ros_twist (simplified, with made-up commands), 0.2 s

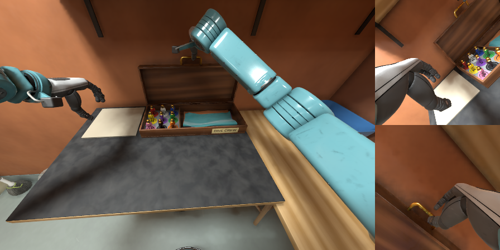R 765 -58 291, 61 1 -79, 79 1 61, 10, tips 15 29 124, 16 65 125, 6 44 74. L 540 283 189, 26 -3 -97, -96 13 -26, 59, tips 15 -10 124, 21 -84 126, 4 -84 126. Base. Head -3 43. Camera 185 -4 426, 73 -4 -68, -5 -100 0

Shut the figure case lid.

right_twist: {linear: {x: 0.043, y: 0.019, z: -0.006}, angular: {x: 0.00, y: -0.01, z: 0.00}}
right_gripper: {position: 0.011}
right_thumb: {thumb_x: 0.000, thumb_y: 0.000, thumb_z: 0.000}
right_index: {index_x: 0.000, index_y: 0.000, index_z: 0.000}
right_middle: {middle_x: 0.000, middle_y: 0.000, middle_z: 0.000}
left_twist: {linear: {x: 0.000, y: 0.000, z: 0.000}, angular: {x: 0.00, y: 0.00, z: 0.00}}
left_gripper: {position: 0.060}
left_thumb: {thumb_x: 0.000, thumb_y: 0.000, thumb_z: 0.000}
left_index: {index_x: 0.000, index_y: 0.000, index_z: 0.000}
left_middle: {middle_x: 0.000, middle_y: 0.000, middle_z: 0.000}
cmd_vel: {linear: {x: 0.000, y: 0.000}, angular: {z: 0.00}}
head: {pan: 0.00, tilt: 0.00}
